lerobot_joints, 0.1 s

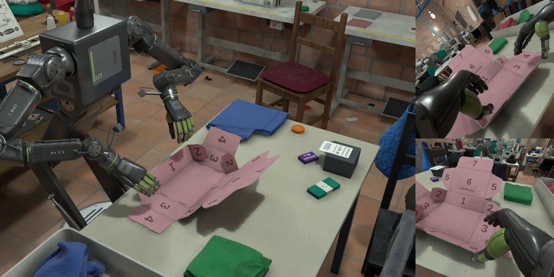R joints 9 66 -40 127 31 -38 76, 388 -183 95, 4 54 -84, 100 -6 1, 85, tips 15 -4 125, 21 97 126, 4 97 125, -13 97 122, -28 97 106. L joints 36 38 -64 135 15 -76 55, 375 35 143, 15 -16 -98, -88 43 -20, 35, tips 15 -22 124, 21 -72 125, 4 -72 125, -13 -73 122, -27 -75 109. Torso joints 437. Base. Camera 1168 -1151 1059, -41 73 -54, 87 50 2
{"right_j1.pos": 9.3, "right_j2.pos": 66.3, "right_j3.pos": -40.4, "right_j4.pos": 127.2, "right_j5.pos": 31.2, "right_j6.pos": -38.1, "right_j7.pos": 76.2, "right_grip.pos": 89, "right_thumb_x.pos": 14.9, "right_thumb_y.pos": -3.6, "right_thumb_z.pos": 124.7, "right_index_x.pos": 21.1, "right_index_y.pos": 96.6, "right_index_z.pos": 125.6, "right_middle_x.pos": 3.8, "right_middle_y.pos": 96.8, "right_middle_z.pos": 125.4, "right_ring_x.pos": -12.6, "right_ring_y.pos": 97.4, "right_ring_z.pos": 121.7, "right_little_x.pos": -28.1, "right_little_y.pos": 97.1, "right_little_z.pos": 106.1, "left_j1.pos": 36.5, "left_j2.pos": 38.1, "left_j3.pos": -64.5, "left_j4.pos": 135.4, "left_j5.pos": 15.2, "left_j6.pos": -75.9, "left_j7.pos": 55.0, "left_grip.pos": 37, "left_thumb_x.pos": 15.2, "left_thumb_y.pos": -21.7, "left_thumb_z.pos": 124.0, "left_index_x.pos": 20.8, "left_index_y.pos": -71.8, "left_index_z.pos": 125.0, "left_middle_x.pos": 4.1, "left_middle_y.pos": -72.3, "left_middle_z.pos": 125.3, "left_ring_x.pos": -12.7, "left_ring_y.pos": -73.1, "left_ring_z.pos": 121.5, "left_little_x.pos": -27.4, "left_little_y.pos": -75.2, "left_little_z.pos": 109.4, "t1.pos": 437.3, "forward.pos": 0.0, "left.pos": 0.0, "turn_left.pos": 0.0}

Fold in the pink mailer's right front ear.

{"right_j1.pos": 6.5, "right_j2.pos": 63.2, "right_j3.pos": -41.4, "right_j4.pos": 122.8, "right_j5.pos": 27.5, "right_j6.pos": -34.7, "right_j7.pos": 75.3, "right_grip.pos": 89, "right_thumb_x.pos": 15.0, "right_thumb_y.pos": -2.7, "right_thumb_z.pos": 124.2, "right_index_x.pos": 21.0, "right_index_y.pos": 96.0, "right_index_z.pos": 125.4, "right_middle_x.pos": 3.8, "right_middle_y.pos": 97.0, "right_middle_z.pos": 125.4, "right_ring_x.pos": -12.6, "right_ring_y.pos": 97.5, "right_ring_z.pos": 121.9, "right_little_x.pos": -28.4, "right_little_y.pos": 96.8, "right_little_z.pos": 106.3, "left_j1.pos": 31.2, "left_j2.pos": 33.8, "left_j3.pos": -67.5, "left_j4.pos": 135.0, "left_j5.pos": 2.0, "left_j6.pos": -80.1, "left_j7.pos": 60.3, "left_grip.pos": 35, "left_thumb_x.pos": 15.2, "left_thumb_y.pos": -23.8, "left_thumb_z.pos": 124.1, "left_index_x.pos": 20.7, "left_index_y.pos": -69.5, "left_index_z.pos": 125.0, "left_middle_x.pos": 4.1, "left_middle_y.pos": -69.3, "left_middle_z.pos": 125.3, "left_ring_x.pos": -12.7, "left_ring_y.pos": -70.1, "left_ring_z.pos": 121.5, "left_little_x.pos": -27.4, "left_little_y.pos": -72.6, "left_little_z.pos": 109.4, "t1.pos": 437.3, "forward.pos": 0.1, "left.pos": 0.1, "turn_left.pos": 0.0}
